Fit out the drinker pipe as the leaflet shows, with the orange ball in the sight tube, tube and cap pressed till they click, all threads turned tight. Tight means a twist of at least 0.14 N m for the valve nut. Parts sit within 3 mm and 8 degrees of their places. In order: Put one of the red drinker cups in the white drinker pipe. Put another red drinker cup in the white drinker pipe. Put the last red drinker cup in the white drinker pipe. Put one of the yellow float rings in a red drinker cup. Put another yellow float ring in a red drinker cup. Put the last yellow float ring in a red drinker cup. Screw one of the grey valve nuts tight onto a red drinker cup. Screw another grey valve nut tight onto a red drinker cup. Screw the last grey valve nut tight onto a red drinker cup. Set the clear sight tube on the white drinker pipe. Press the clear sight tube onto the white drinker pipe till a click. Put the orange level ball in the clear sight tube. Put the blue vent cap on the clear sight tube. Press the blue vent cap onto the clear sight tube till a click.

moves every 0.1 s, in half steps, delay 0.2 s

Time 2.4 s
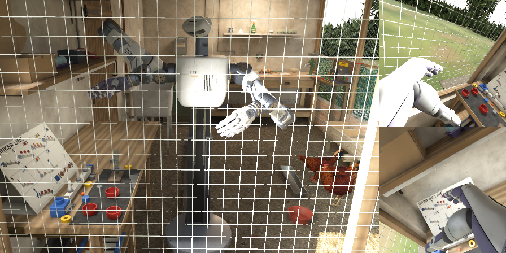C518 R403568573454545424414499551096t515488623i521606624m504606625r487607622l472604602e401503643 L531591534415552511520512597096t515512623i521394624m504394625r487393622l472396602e619605614

hold
R511502505503502495500 L500496500502498504500
R528502513506504487500 L497490500506496512500
R548504522510504480500 L497482500512494521500
R565506529514506473500 L498476499516492526500
R575506536516506470500 L501474498516492529500
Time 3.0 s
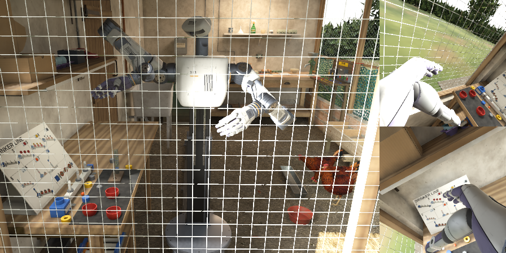C518 R407568575455550426415502553096t515488623i521606624m504606625r487607622l472604602e402502643 L531589534412547511517510598096t515512623i521394624m504394625r487393622l472396602e619606615

R579504541519504470500 L501476498518492530500
R580502547521502471500 L502474497518492530500
R581500555523500472500 L505474496518492530500
R580500560524500473500 L507474497518492530500
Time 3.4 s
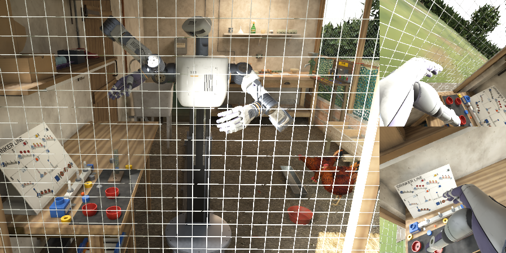C518 R423570584465567435419513557096t515488623i521606624m504606625r487607622l472604602e404500643 L531583534404525510510500599096t515512623i521394624m504394625r487393622l472396602e618609617

R578498563526500474500 L508476499518492530500
R576494566525498476500 L510476497518494530500
R572492568525496479500e510488507 L511476495518494530500
R561492566523496482500 L513478495518494530500
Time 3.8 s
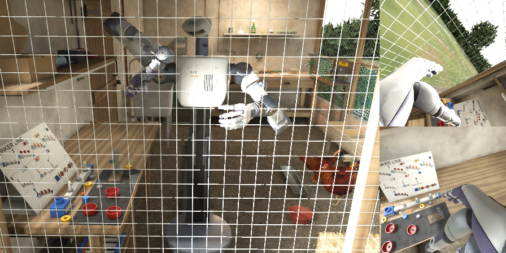C518 R441570597479583448422518560096t515488623i521606624m504606625r487607622l472604602e408496644 L532576533400502506506488599096t515512623i521394624m504394625r487393622l472396602e616612619

R547494555520496485500 L516478494518494530500
R529496535514498490500 L516478494518496530500
R512498514 L518480496517496532500
R503500502 L516482494516496529500
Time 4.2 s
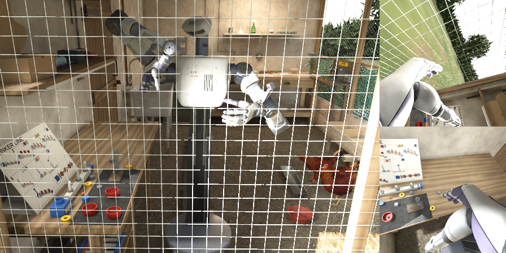C518 R453569611491592461423518561096t515488623i521606624m504606625r487607622l472604602e411493646 L536570532402479501506476597096t515512623i521394624m504394625r487393622l472396602e615615621

L516486494514496522500
L510492497508498513500
L504496501503500507500
hold
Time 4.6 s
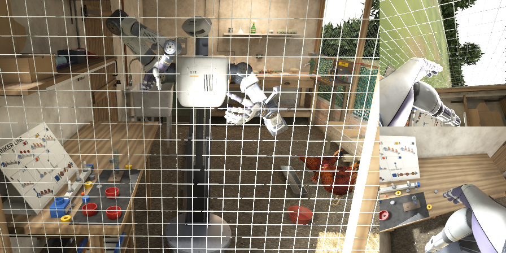C518 R454569612492592462423518561096t515488623i521606624m504606625r487607622l472604602e411493646 L539566530408462495508467594096t515512623i521394624m504394625r487393622l472396602e613618623

L500500500
hold
R500494500 L498496499
R500480500e497484500 L500480500e496484499
R500464500e497466500 L500462500e496466499
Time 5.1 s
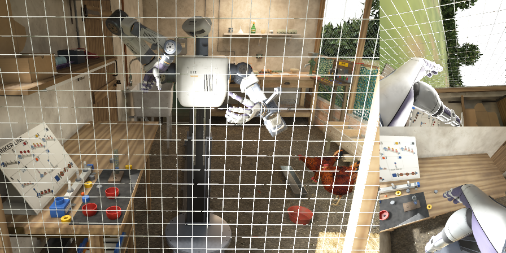C518 R454569612492592462423518561096t515488623i521606624m504606625r487607622l472604602e411493646 L540566530409460495509467594096t515512623i521394624m504394625r487393622l472396602e613618623

R500454500e499456502 L499452502e498456499
R499452502e498458503 L499454502e502456497
R500456500e499460502 L500458500e501458498
R501470498e501462496 L501470498e498464503
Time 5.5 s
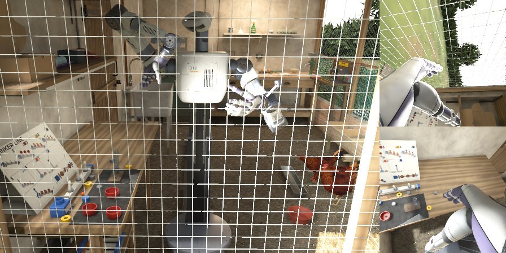C518 R454561612492592462423518561096t515488623i521606624m504606625r487607622l472604602e411487646 L539557530409460495509467594096t515512623i521394624m504394625r487393622l472396602e612612623

Re500474493 Le497480505
hold
L500502500
hold
